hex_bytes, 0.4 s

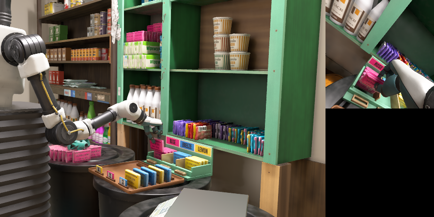R -24 326 1656, 25 95 18, 77 -31 56, 4, tips 15 34 124, 16 62 125, 7 45 63, -10 43 55, -22 42 51. Base. Camera 1087, 0 11 99, 100 -2 0

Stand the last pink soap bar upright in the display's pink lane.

7F57D08C78047D482EFFF800800800800800800800800800800800800800800800800800800
